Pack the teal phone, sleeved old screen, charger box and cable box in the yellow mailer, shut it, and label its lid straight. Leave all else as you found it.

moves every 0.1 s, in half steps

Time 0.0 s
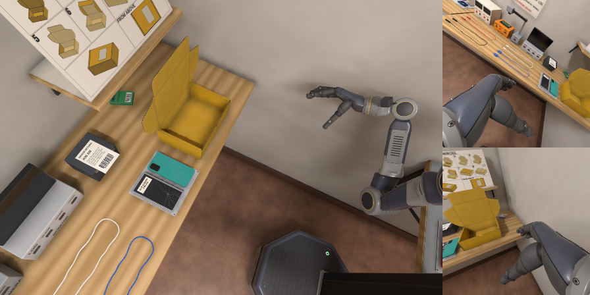C564 R602673367429568480461486591096t515488623i521606624m504606625r487607622l472604602e653695297 L534669218499551586594471518096t515512623i521394624m504394625r487393622l472396602e610695188

R502498498 L502500498
Lm500502500
Li498500500m500519499r500511501l500502501
Li496500500m500544485r500542494l502524507
Li495500500m502554462r502563467l506554496
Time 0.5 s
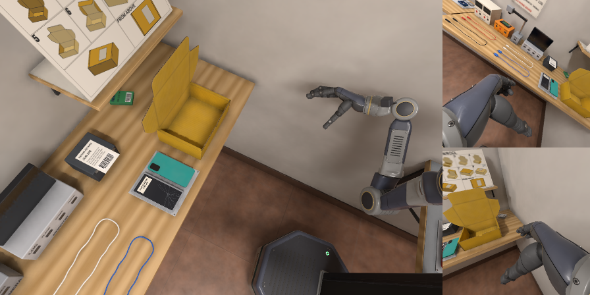C564 R602673367429568480461486591096t515488623i521606624m504606625r487607622l472604602e653695297 L534669218499551586594471518085t515512623i518395624m504430616r487425619l473412608e611695188

Lm502539457r503549448l507560468
Li498500500m502516470l505537455
Ll501510466
Lm500501494
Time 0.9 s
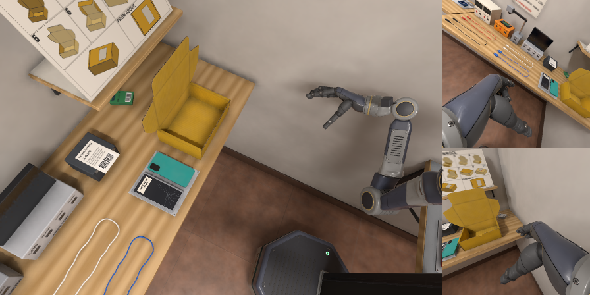C564 R602673367429568480461486591096t515488623i521606624m504606625r487607622l472604602e653695297 L534669218499551586594471518071t515512623i515395624m506456578r490460571l478462564e611695188

Lm500500496r500500498l500498495
Rm500498500 Lr500499496l501499497
Ri498500500m500481499r500489501l500498501
Ri496500500m500456485r500458494l502476507 Lr500500498l500500499
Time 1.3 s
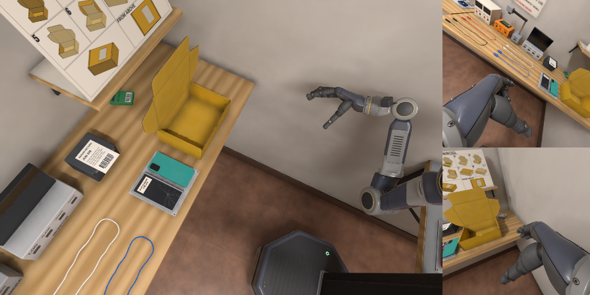C564 R602673367429568480461486591096t515488623i520606624m504593625r487598622l472602604e653695297 L534669218499551586594471518072t515512623i515394624m506456575r490460567l479461560e611695188

Ri495500500m502446462r502437467l506446496 Lr500500499
Rm502461457r503451448l507440468
Ri498500500m502484470r502479458l505463455
Rl501490466
